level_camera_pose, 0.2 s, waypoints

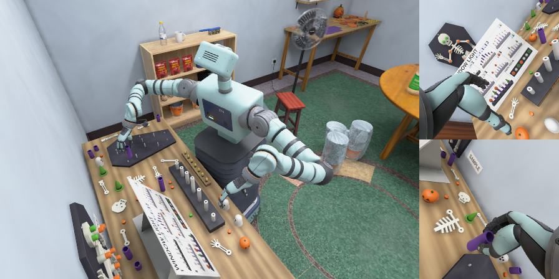R -435 800 879, -1 100 0, -61 0 -79, 21, tips 13 22 104, 20 56 105, 6 56 104. L 73 706 498, 0 100 0, 93 0 38, 81, tips 13 10 103, 18 -89 104, 3 -90 105. Base. Camera 957, -1 65 76, 100 2 0
R391700470499600500439500421021t500500500i500500500m500500500 L518676374500600500593500538081t500500500i500500500m500500500 B500500500

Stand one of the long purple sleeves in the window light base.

R402698463500600500440500420005t501508498i499496499m500497499
